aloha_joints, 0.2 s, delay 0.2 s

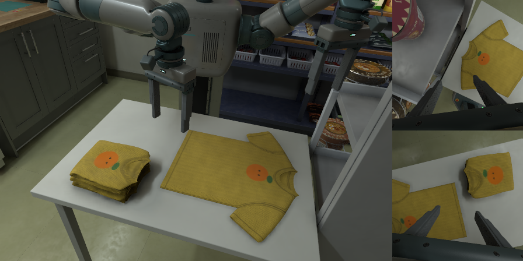R joints 113 17 -100 88 -69 88 -81, 617 -32 193, 1 0 -100, -51 -86 0, 94. L joints -20 134 28 106 130 -81 58, 508 383 282, 0 0 -100, 44 -90 0, 83. Torso joints 599. Base. Camera 1204 84 612, -79 -6 -60, -11 99 5
[-0.350, 2.347, 0.495, 1.845, 2.271, -1.408, 1.008, 0.65, 1.969, 0.299, -1.743, 1.530, -1.198, 1.535, -1.419, 0.73, 0.599, 0.000, 0.000, 0.000]

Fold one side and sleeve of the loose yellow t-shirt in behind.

[-0.408, 2.360, 0.550, 1.893, 2.253, -1.356, 1.374, 0.57, 2.011, 0.298, -1.801, 1.722, -1.167, 1.428, -0.933, 0.64, 0.600, 0.000, 0.000, 0.000]
